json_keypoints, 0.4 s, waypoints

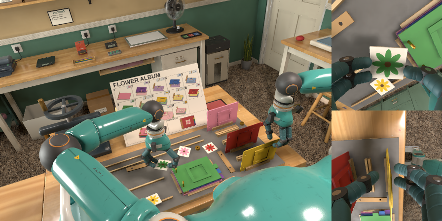R 317 -274 1010, 1 1 -100, -100 1 -1, 22, tips 0 -20 146, 12 19 146, -12 19 146. L 418 131 963, -11 2 -99, -63 -77 6, 43, tips 0 32 130, 12 -28 131, -12 -28 131. Base. Camera -157 262 1638, 78 -23 -59, -35 -93 -10
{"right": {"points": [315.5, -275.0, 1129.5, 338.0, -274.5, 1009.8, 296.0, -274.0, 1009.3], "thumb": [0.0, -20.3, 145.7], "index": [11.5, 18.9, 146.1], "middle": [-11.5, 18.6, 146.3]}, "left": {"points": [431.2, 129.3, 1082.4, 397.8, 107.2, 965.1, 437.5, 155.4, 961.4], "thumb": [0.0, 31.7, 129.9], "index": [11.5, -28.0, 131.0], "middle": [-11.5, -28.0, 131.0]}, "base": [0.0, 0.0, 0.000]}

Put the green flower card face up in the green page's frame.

{"right": {"points": [315.6, -275.2, 1129.2, 338.0, -274.6, 1009.5, 296.1, -274.2, 1009.0], "thumb": [0.0, -20.3, 145.8], "index": [11.5, 19.0, 146.0], "middle": [-11.5, 18.4, 146.3]}, "left": {"points": [401.9, 70.0, 1083.3, 373.3, 60.8, 964.7, 417.1, 80.6, 962.4], "thumb": [0.0, 25.7, 127.8], "index": [11.5, -23.1, 129.1], "middle": [-11.5, -23.1, 129.7]}, "base": [-0.1, 0.2, 0.000]}
